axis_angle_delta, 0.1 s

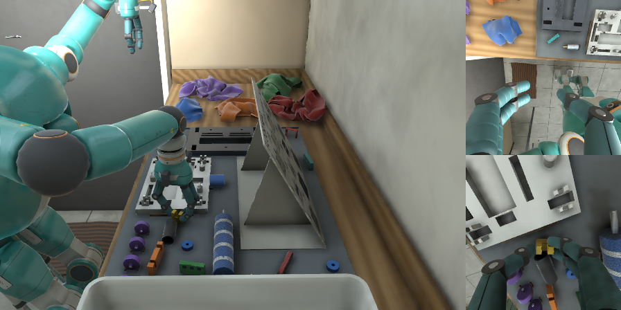R 460 -166 41, 0 -1 -100, 95 -31 0, 18, tips 0 -19 145, 12 14 146, -12 20 147. L 287 333 320, 0 0 -100, 0 -100 0, 42, tips 0 30 145, 12 -29 146, -12 -29 146. Base. Camera 584 -901 606, 1 87 -49, 100 -2 0

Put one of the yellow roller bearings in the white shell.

right position: -0.5 0.9 2.7; rotation: 0.00 -0.01 1.00 3.6; gripper: 0.4; thumb: 0.0 0.9 -0.3; index: 0.0 -0.2 -0.1; middle: 0.0 -1.2 -0.3
left position: 0.0 0.0 0.0; gripper: 4.2; thumb: 0.0 0.0 0.0; index: 0.0 0.0 0.0; middle: 0.0 0.0 0.0
